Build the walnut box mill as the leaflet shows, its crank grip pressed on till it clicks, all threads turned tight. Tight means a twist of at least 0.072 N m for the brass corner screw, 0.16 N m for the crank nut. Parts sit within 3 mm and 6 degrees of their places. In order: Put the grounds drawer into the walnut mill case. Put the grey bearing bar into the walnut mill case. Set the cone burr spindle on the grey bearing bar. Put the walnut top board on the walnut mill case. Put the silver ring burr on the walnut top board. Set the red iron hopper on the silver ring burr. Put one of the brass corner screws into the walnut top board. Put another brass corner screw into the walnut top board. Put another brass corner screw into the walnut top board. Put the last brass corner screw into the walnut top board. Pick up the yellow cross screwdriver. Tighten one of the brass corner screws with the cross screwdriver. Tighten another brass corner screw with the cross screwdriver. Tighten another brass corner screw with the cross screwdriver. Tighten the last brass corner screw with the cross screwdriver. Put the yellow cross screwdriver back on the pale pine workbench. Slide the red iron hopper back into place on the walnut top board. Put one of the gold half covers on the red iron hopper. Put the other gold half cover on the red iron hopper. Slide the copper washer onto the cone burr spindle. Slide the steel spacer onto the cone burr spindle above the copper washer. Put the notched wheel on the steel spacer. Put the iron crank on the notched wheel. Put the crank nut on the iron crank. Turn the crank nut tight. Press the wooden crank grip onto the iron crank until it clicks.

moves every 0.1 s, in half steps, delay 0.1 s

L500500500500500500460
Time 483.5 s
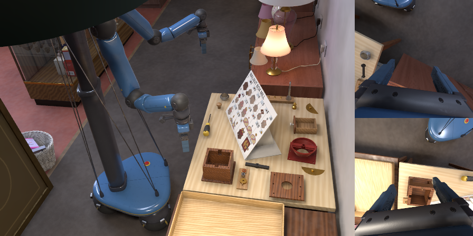C538 R482772554500600500494500600094e426739605 L518772777500600500494500600094e445729750

R488514503500506500500 L508488503503498496460
R472536507500514500500 L522468509504492489460
R450562511500526500500 L538444515506486484500
R431584513500538500500 L550426521508482481460
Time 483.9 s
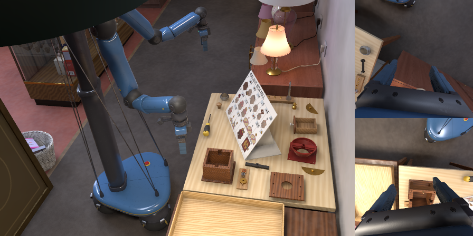C538 R476780555500600500505500600094e421741609 L523765779507600503488498599068e447727750

R420596518500548500500 L554418521509478482464
R418602519500554500500 L557416522508476483500
R418602519500556500500 L557418522504474485500
R417602517500556500500 L554418521504474489500
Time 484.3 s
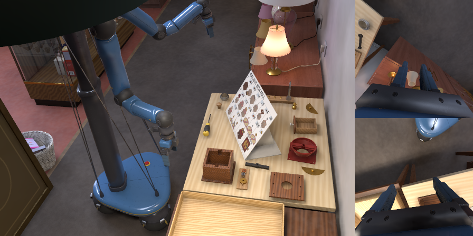C538 R459801559500600500543500590094e408744620 L535746784518598511470495595032e456720753

R417602517498556501500 L552416522502474495500
R418602519498558501500 L551418520499474498500
R416602520500556500500 L550418521496474502500
R416602518500554500500 L549416519496476506500
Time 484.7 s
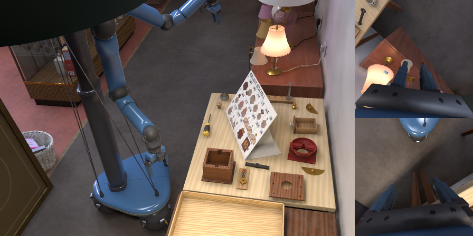C538 R440824563500600500578500563094e402744629 L547728788517598514451496587032e469705757

R422596517498550501500 L547418520498478510500
R429588514498542501500 L543426517496480511500
R439576511500534500500 L537436513496482511500
R453554509500524500500 L527450510496486511500
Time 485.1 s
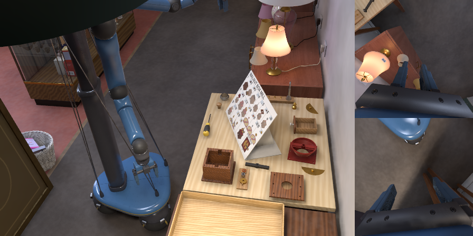C538 R424844567500600500594499534094e402744631 L557711792507599513438494579032e481678760

R471532505498514501500 L516470506497492508500
R487514502 L506488504
hold
hold
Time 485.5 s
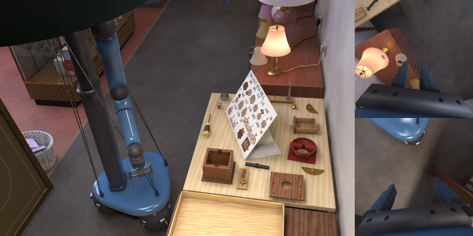C538 R421848567500600500596500528094e403744631 L559706793503599512436492576032e483666761

hold
hold
hold
R501502497 L499502498
hold
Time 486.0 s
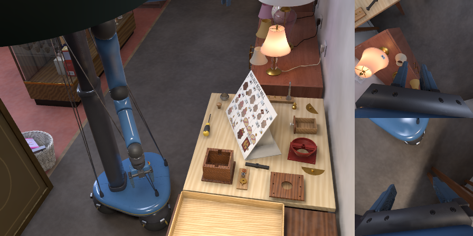C538 R421848567500600500596500528094e403744630 L559707793503599512436492576032e483667761

R500502500
hold
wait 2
B500502498
B500506493
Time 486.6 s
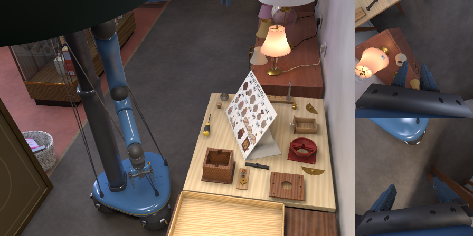C538 R421848567500600500596500528094e403744631 L559707793503599512436492577032e483667761

B501512487
B502517481
B502521476
B502526471
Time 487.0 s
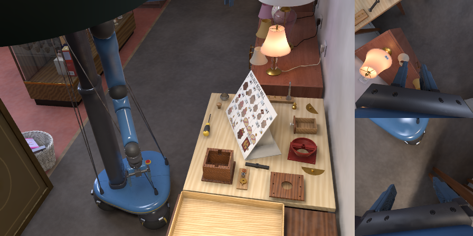C538 R415848572500600500597500522094e400744636 L565707789504599512440492580032e488667762

B503530466
B504534461
B504538456
B505542452
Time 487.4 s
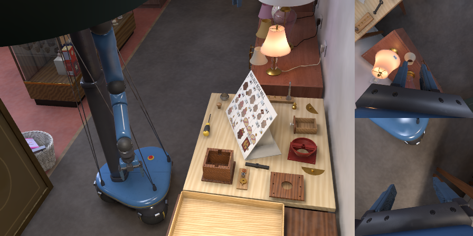C538 R403848584500600500599500511094e396744649 L578707782505599512450492586032e498667764

B506546447
B506550443
B506552440
B507554438
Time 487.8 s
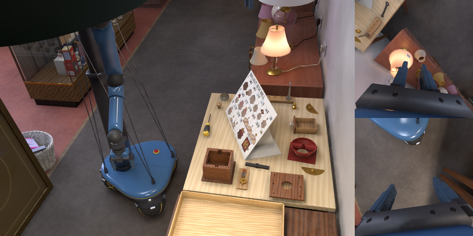C538 R388848603500600500600500493094e393744669 L595707768507599511466492594032e514667764

L500502500 B508557435
B508560432
B508562429
B509563428
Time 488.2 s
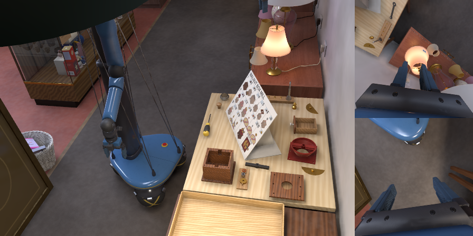C538 R376848630500600500596500473094e394744693 L612707748509599509486492599032e532667761

B509563427
B509564426
B509565425
B509565425
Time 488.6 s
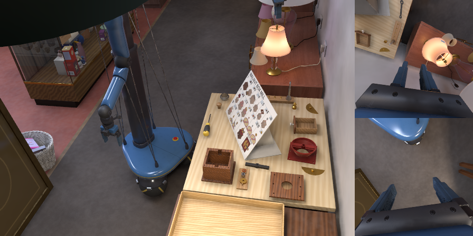C538 R369848661500600500587500452094e401744718 L626707722511599507509492599032e550667753

B509564426
B509563427
B508563428
B508561430
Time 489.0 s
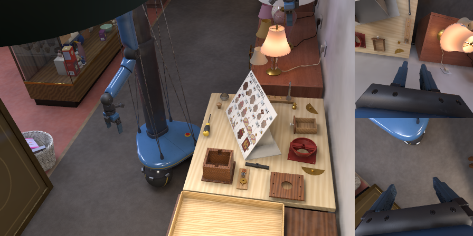C538 R369848692500600500574500433094e413744741 L634707694512599504531492595032e567667741

B508560432
B508557434
B507555437
B506552440
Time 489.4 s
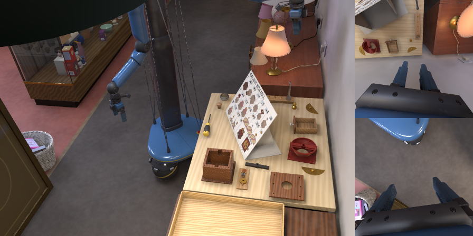C538 R375848720500600500559500419094e428744759 L635707668512599501550493586032e579667728

B506548444
B505545448
B505542452
B504538457
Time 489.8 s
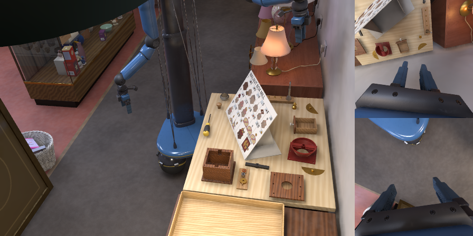C538 R384848741500600500545500411094e443744770 L632707647513599499563492577032e586667715

B504534461
B503530466
B502525471
B501520476
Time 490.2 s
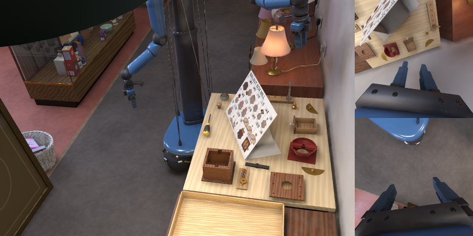C538 R392848754500600500535500406094e453744777 L628707634512599498571492570032e590667707

B501516482
B501511487
B501506493
hold
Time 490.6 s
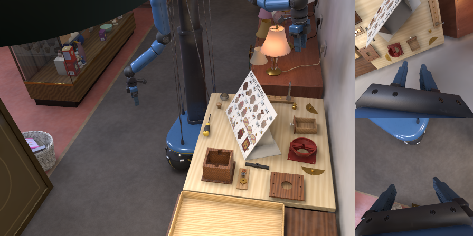C538 R395848759500600500531500405094e458744779 L626707629512599497574493567032e591667703

hold
hold
hold
hold
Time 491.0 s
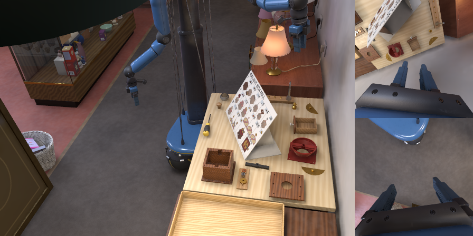C538 R395848758500600500531500405094e458744779 L625707629512599498574492567032e591667703

hold
hold
hold
hold
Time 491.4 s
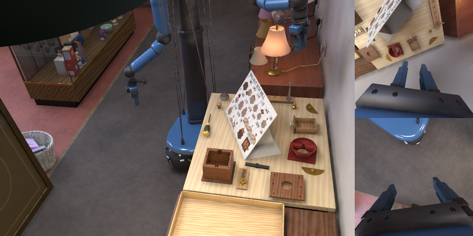C538 R395848758500600500531500405094e458744779 L626707629512599498574492567032e591667703

hold
hold
R500506500 L500506500
R500514500e500512500 L500514500e500514500
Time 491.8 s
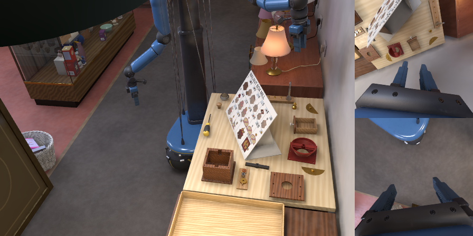C538 R395848758500600500531500405094e457744779 L626707629512599497574492567032e591667703

R500522500e503524501 L501522502e500524500
R500526500e503530501 L500528500e500528500
R500532500e503534501 L500532500e500532500
R500540500e500540500 L500540500e500540500
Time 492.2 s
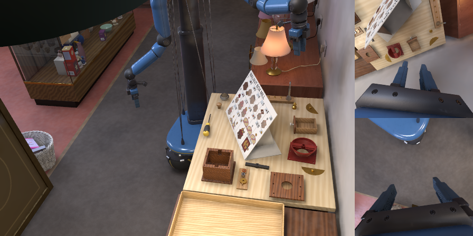C538 R395854758500600500531500405094e458750779 L626713629512599498574492567032e591673703

R500548500e497542499 L500546500e500544500
R500552500e493542499 L500550500e500546500
R500552500e495540498 L500552500e500546500
R500544500e497540499 L500544500e500544500
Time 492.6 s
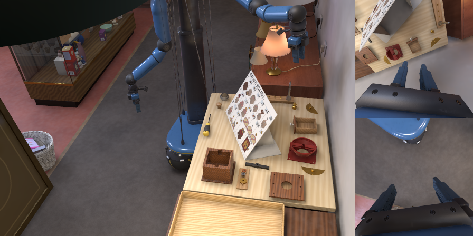C538 R395865758500600500531500405094e456759778 L626724629512599497574492567032e591683703

R500540500e502540499 L500540500e500540500
R501540502e503540501 L501540502e500540500
R501542502e500540500 L501540502e500540500
R500542500e500540500 L500542500e500542500
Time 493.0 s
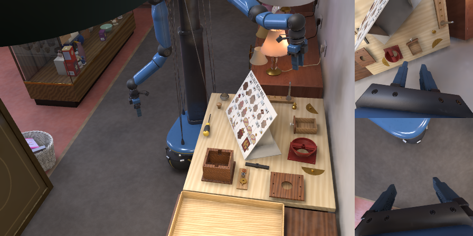C538 R395874758500600500531500405094e456768778 L626733629512599498574492567032e591692703

R500540500e500540500 L500540500e500540500
R500538500e503540501 L498538501e500538500
R500540500e500540500 L500540500e500540500
R500540500e500540500 L500540500e500540500
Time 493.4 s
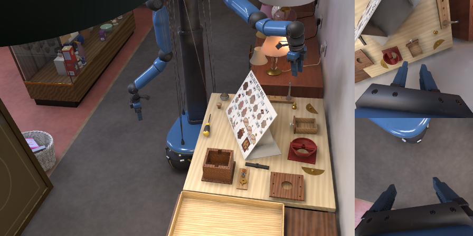C538 R395883758500600500531500405094e457777778 L626742629512599497574492567032e591701703

R500540500e500540500 L500540500e500540500
R500542500e500540500 L500542500e500542500
R500542500e500540500 L500542500e500542500
R500540500e500540500 L500540500e500540500
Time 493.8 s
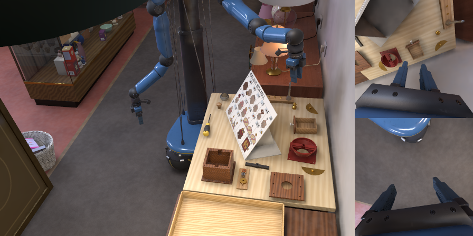C538 R395892758500600500531500405094e456786778 L626751629512599497574492567032e591710703

R500540500e500540500 L500538500e500538500
R501542502e500540500 L501542502e500542500
R500542500e500540500 L501542502e500542500
R500540500e500540500 L500540500e500540500
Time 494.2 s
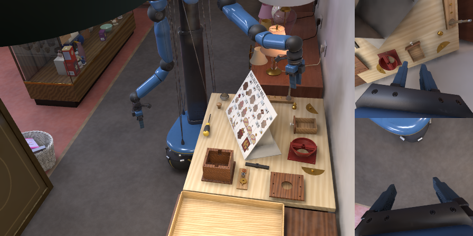C538 R395901758500600500531500405094e456795778 L626760629512599497574492567032e591719703

R500540500e500540500 L500540500e500540500
R500540500e500540500 L498540501e500540500
R500542500e500540500 L498540501e500540500
R498542501e500540500 L500540500e500540500
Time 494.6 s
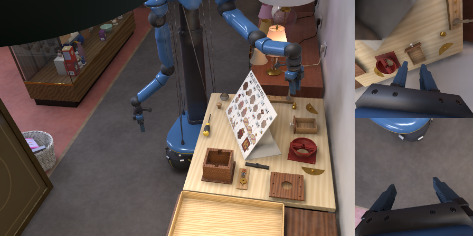C538 R395910758500600500531500405094e456804778 L626769629512599498574492567032e591728703

R500542500e500542500 L500542500e500540500
R500542500e500542500 L500544500e500542500
R500540500e503540501 L500540500e500540500
R500540500e500540500 L500540500e500540500
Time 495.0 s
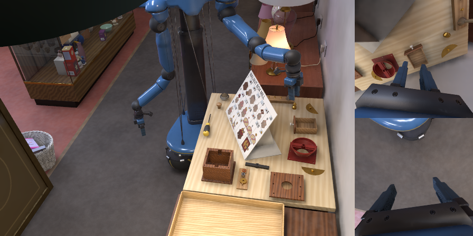C538 R395919758500600500531500405094e457813778 L626778629512599498574492567032e591737703

R501542502e500540500 L501542502e500540500
R501542502e500540500 L501542502e500542500
R500540500e500540500 L500538500e500540500
R500540500e500540500 L500538500e500538500
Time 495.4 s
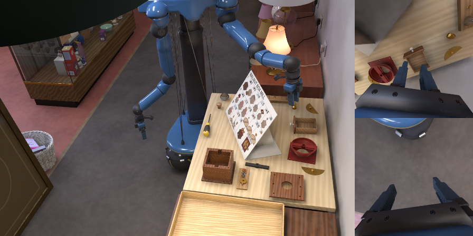C538 R395928758500600500531500405094e457822778 L626787629512599497574492567032e591746703

R500536500e503540501 L500536500e500538500
R500530500e507540501 L500532500e500534500
R500524500e505532502 L500524500e500526500
R500518500e503520501 L500516500e500518500
